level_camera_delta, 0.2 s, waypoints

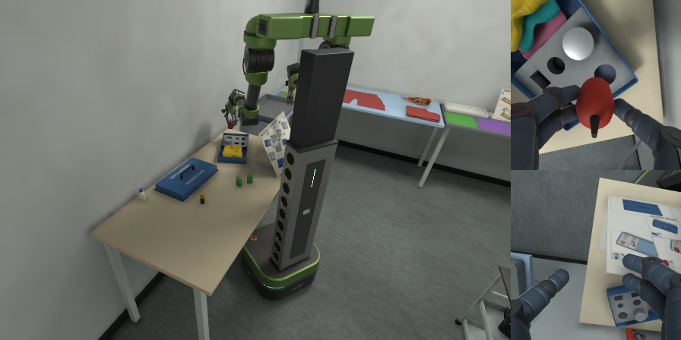R 278 675 1873, 0 100 0, -19 0 -98, 57, tips 0 -37 145, 12 36 146, -12 36 147. L -128 859 1851, 0 100 -1, -69 1 72, 31, tips 0 25 145, 12 -24 146, -12 -23 146. Base. Camera 1014, 3 56 83, 100 -6 0

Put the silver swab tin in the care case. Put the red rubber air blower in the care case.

R500500499500500500501t500500500i500500500m500500500 L489530513501502500485t500493498i500507498m500504499 B499501500
